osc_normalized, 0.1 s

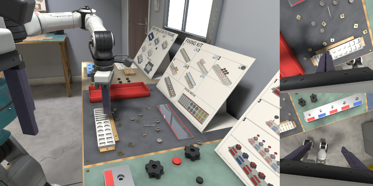R 341 -150 213, 0 0 -100, 0 -100 0, 128. L 357 265 44, 0 0 -100, 17 -98 0, 2. Base. Camera 567 -304 412, -13 89 -44, 99 16 3

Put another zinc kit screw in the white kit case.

[0.000, 0.000, 0.000, 0.000, 0.000, 0.000, -1.00, -0.029, -0.036, -0.022, 0.002, -0.001, 0.123, 1.00, 0.000, 0.000, 0.000]
